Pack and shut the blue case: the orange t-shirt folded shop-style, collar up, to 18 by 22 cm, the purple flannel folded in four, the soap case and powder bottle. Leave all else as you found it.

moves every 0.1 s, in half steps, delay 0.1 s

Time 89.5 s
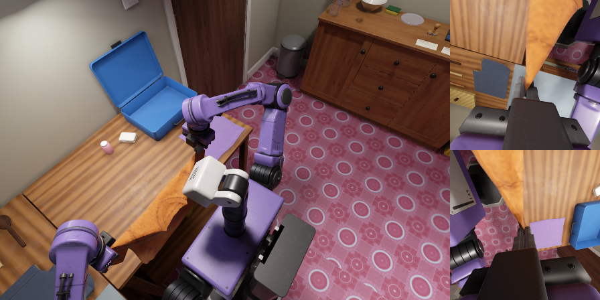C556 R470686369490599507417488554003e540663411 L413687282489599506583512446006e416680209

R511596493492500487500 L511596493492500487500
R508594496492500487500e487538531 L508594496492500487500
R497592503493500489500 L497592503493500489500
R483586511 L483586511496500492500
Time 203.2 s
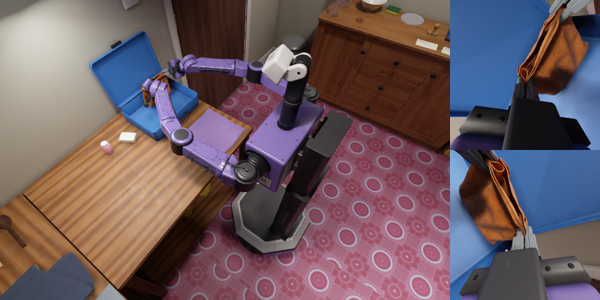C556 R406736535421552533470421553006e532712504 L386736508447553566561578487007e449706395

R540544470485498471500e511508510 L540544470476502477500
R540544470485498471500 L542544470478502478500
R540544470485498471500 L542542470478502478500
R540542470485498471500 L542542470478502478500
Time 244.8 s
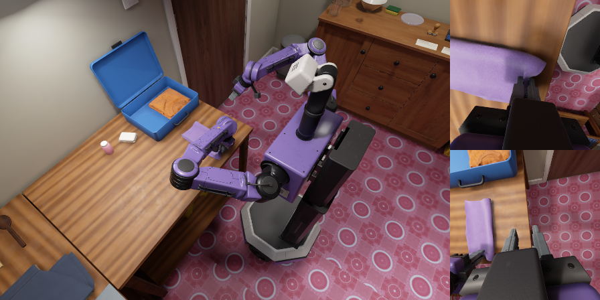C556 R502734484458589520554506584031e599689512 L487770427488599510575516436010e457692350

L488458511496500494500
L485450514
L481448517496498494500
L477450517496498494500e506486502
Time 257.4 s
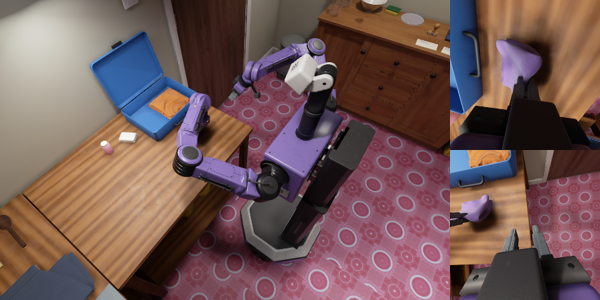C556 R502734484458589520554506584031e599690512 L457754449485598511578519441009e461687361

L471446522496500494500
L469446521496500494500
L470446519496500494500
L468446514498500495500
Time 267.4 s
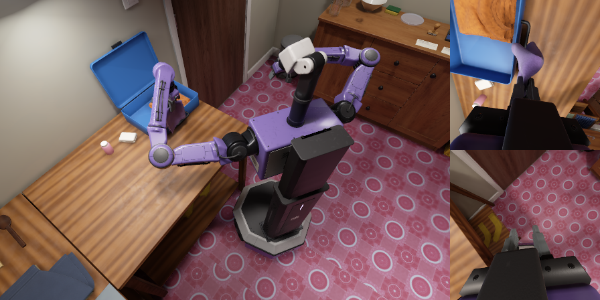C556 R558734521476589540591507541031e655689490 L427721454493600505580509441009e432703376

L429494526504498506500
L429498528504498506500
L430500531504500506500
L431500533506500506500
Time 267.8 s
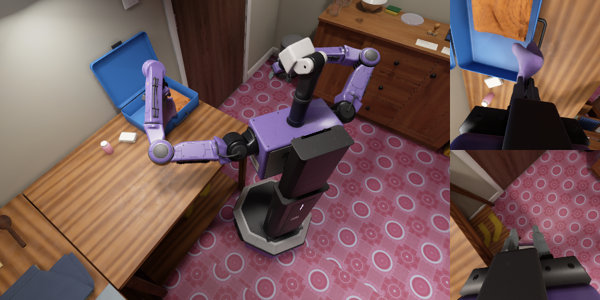C556 R558734521476589540591507541031e655689490 L416719457491599507580512442009e432700378

L432500536506500508500
L432500538506500508500
L433500540507498509500
L435504541507500509500
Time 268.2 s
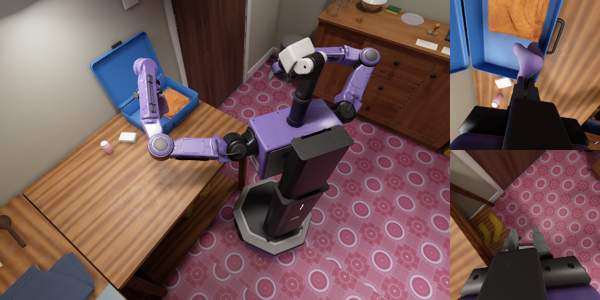C556 R558734521476589540591507541031e655689490 L406719463488599509580515442009e432696382

L435508541507500511500
L435510541507500511500
L435514541509500512500e498496535
L437516541509498512500e498502535
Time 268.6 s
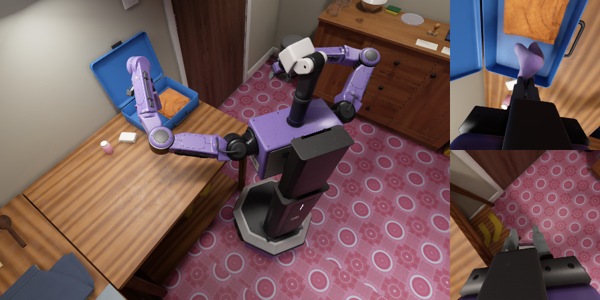C556 R558734521476589540591507541031e655689490 L396720469484598512579520442009e432693388

L437518541509500512500e500502536
L437522541509500512500
L439524542509500512500
L441526541
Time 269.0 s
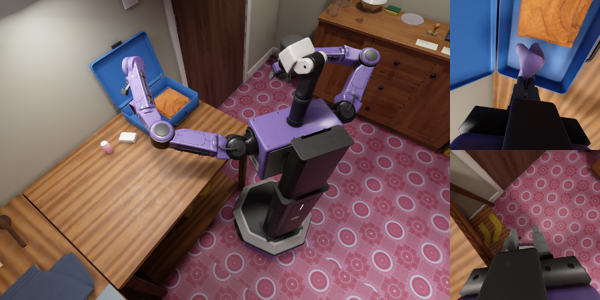C556 R558734521476589540591507541031e655689490 L386723476479597516578526443009e432693394

L443530542507500509500
L446536540507500509500
L451544538507500511500
L456550534507500509500
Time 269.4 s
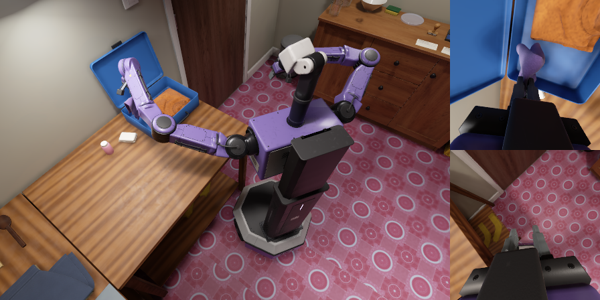C556 R558734521476589540591507541031e655689490 L377728482475595519577531444009e433693402

L465558526
L480562514501500503500
L497562501498500499500
L520556486496500494500
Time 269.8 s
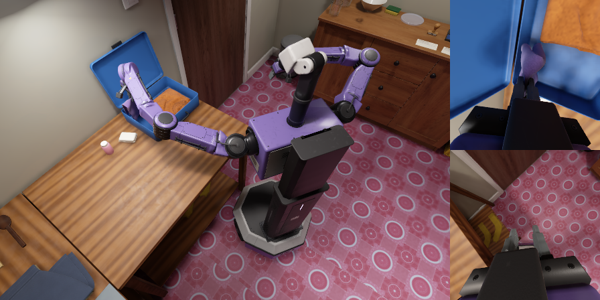C556 R558734521476589540591507541031e655689490 L371736486472594521576534445009e433695406

L539548473494498492500
L553536463493500489500
L559530459492500487500
L559528457492500487500
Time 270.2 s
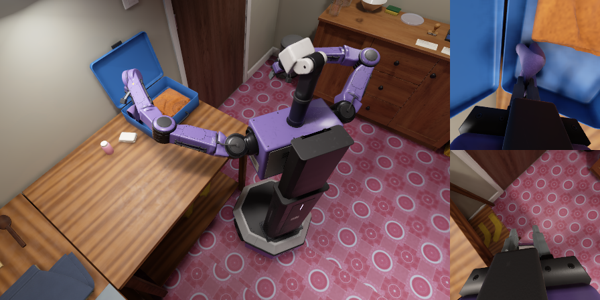C556 R558734521476589540591507541031e655689490 L375744483475595518577530444009e432697402

L559528459491500488500
L551528465493500489500
L540524471494500492500
L526516481
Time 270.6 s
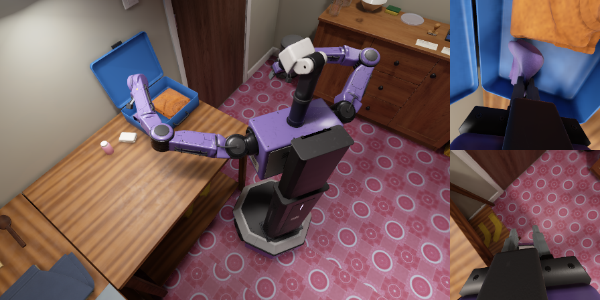C556 R558734521476589540591507541031e655689490 L384749477481597514579524443009e431699394

L514508490497500497500
hold
hold
hold
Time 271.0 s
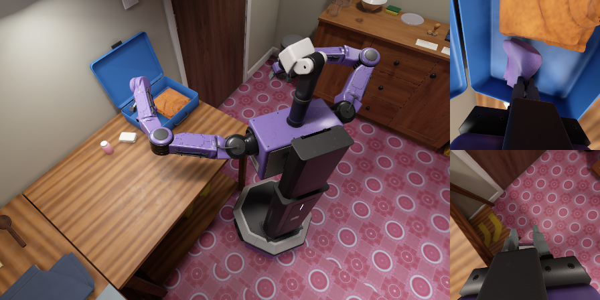C556 R558734521476589540591507541031e655689490 L387751475483598513579521443009e431700391

L506502496499500497500
L512508491498500495500
L520514486496500494500
L526520480494500492500
L531524477493500491500
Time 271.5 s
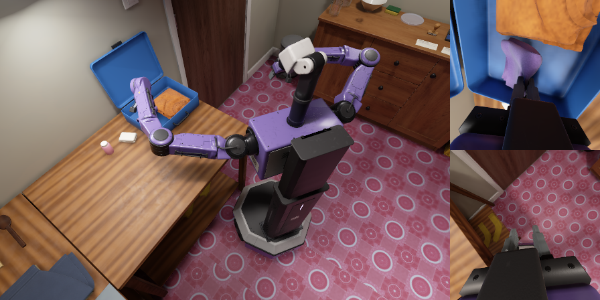C556 R558734521476589540591507541031e655689490 L388752474484598512580520443009e431701390

L534526476493498491500
L533528478493500491500
L533528478493500491500
L531530477493500489500
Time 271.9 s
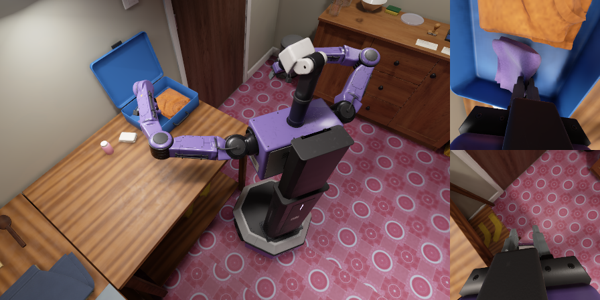C556 R558734521476589540591507541031e655689490 L393756470488599509580515442009e430702387

L533530478495500490500
L531532477495500490500
L533532478494500492500
L533532480493500491500
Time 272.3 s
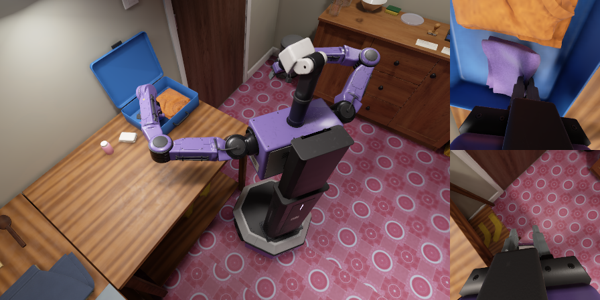C556 R558734521476589540591507541031e655689490 L398761467493600506581509442009e430705385

L530530481493500491500
L527528484
L520522486496500494500
L514514490
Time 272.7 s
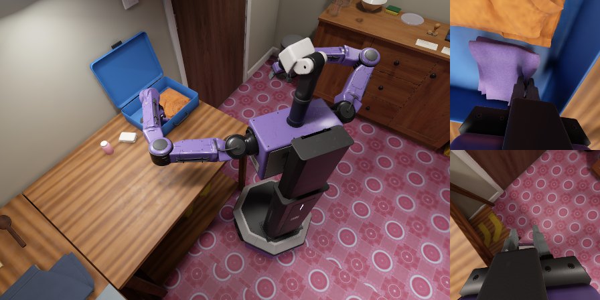C556 R558734521476589540591507541031e655689490 L403765464497600503581504442009e430706383

hold
hold
hold
hold
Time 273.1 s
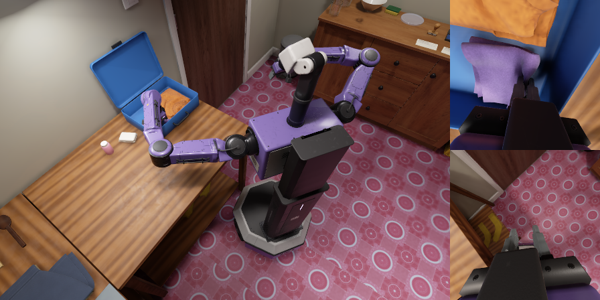C556 R558734521476589540591507541031e655689490 L404767463498600502581503442009e430707382

L500502500499500497510
L500500500499500497518
L497498501
L497494501499500497507
L497488501497500497500
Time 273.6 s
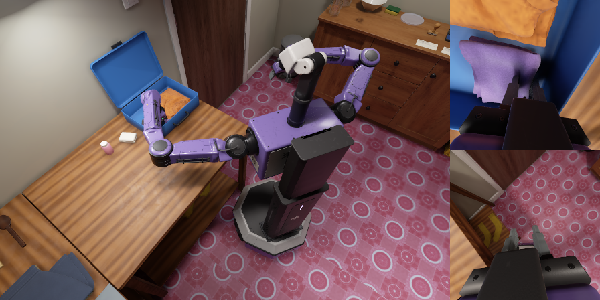C556 R558734521476589540591507541031e655689490 L404767463498600501581502442027e430707382

L499482502497500497504
L500474500
L503466499
L503458499500502500500
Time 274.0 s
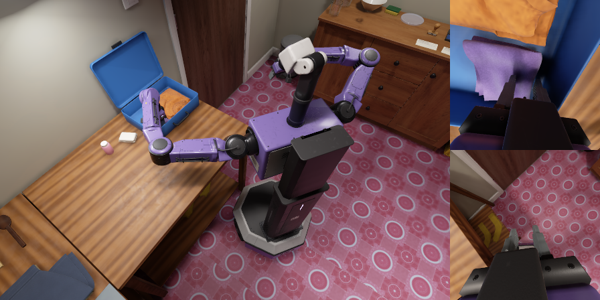C556 R558734521476589540591507541031e655689490 L404765463500600500581500442037e430706383

L501450498500506500503
L496438499497512501500e500492506
L490428499497520503504e500492506
L482428498496528505500e500488511
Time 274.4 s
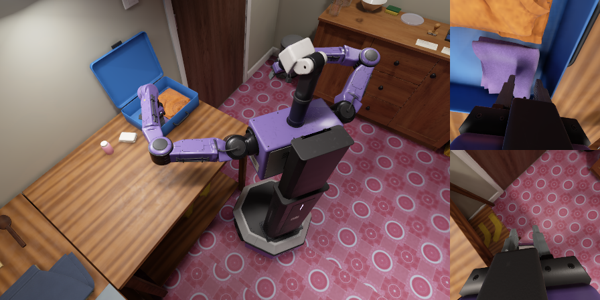C556 R558734521476589540591507541031e655689490 L404757463500600500580500440040e430705383

L470436494497536508504
L457448489497540509500
L450460487495544509505
L445472483495544509500
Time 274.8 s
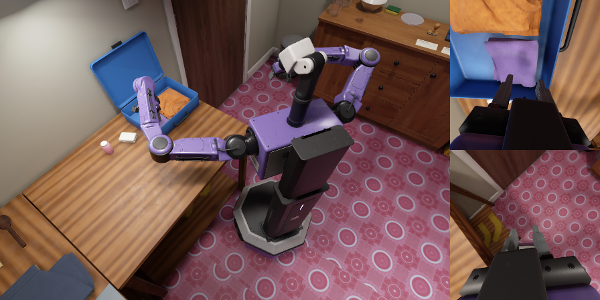C556 R558734521476589540591507541031e655689490 L400747462496600499568502427048e431703384

L445482481495544509504
L445490476497544509500
L444498472497542509505
L442502467497542509500
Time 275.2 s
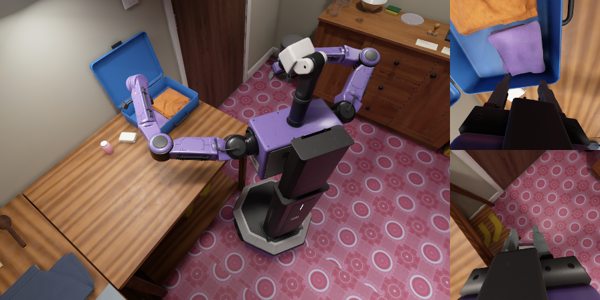C556 R558734521476589540591507541031e655689490 L392743459491600498549502413057e431702385

L440506464495542509504
L439506462495544509500
L439508462495544509505
L436512465497544509500
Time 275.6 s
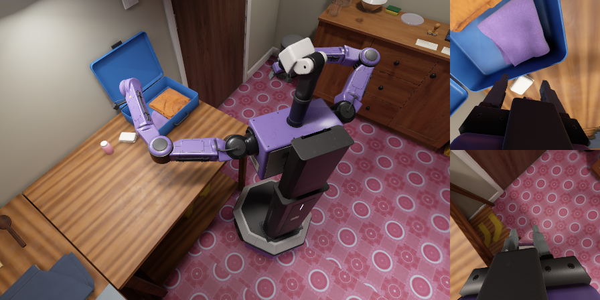C556 R558734521476589540591507541031e655689490 L382744454486599498527502404066e431704383

L435520469497542509503
L435538473497538508500
L438556478497532508500
L446560485498524506500
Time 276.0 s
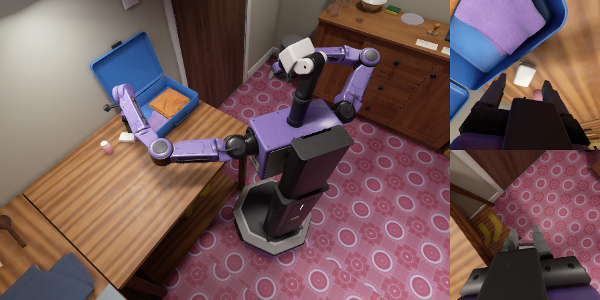C556 R558734521476589540591507541031e655689490 L372747449482598500504501400074e431705382

L459554490499518504500
L474536495
hold
hold
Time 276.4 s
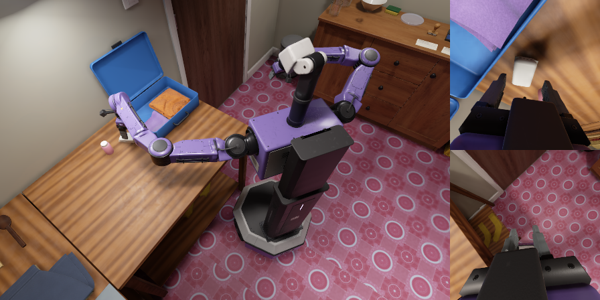C556 R558734521476589540591507541031e655689490 L365755447480598501493500400074e430706383

hold
hold
L498506499
L496514501
L493526502
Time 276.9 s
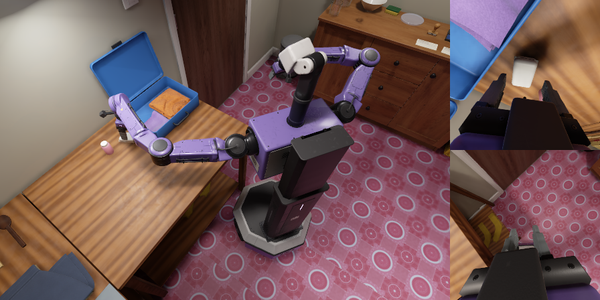C556 R558734521476589540591507541031e655689490 L364756447480598502492500400074e430706383

L490536503
L490542503
L489544502499502502500
L489544502
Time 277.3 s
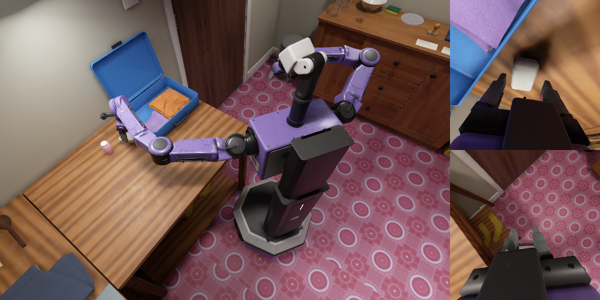C556 R558734521476589540591507541031e655689490 L363761447480598501492500400074e430707384

L489544502
L490538503
L493530502
L495518502502500501500
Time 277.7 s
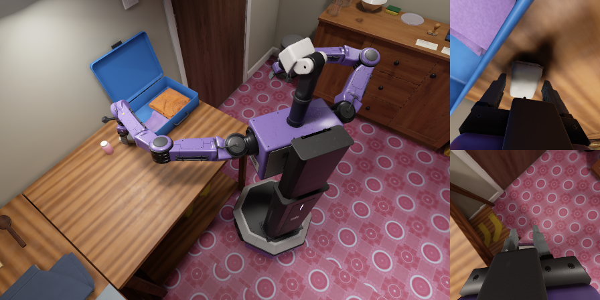C556 R558734521476589540591507541031e655689490 L361768448479598501491499400074e430707386

hold
hold
hold
hold
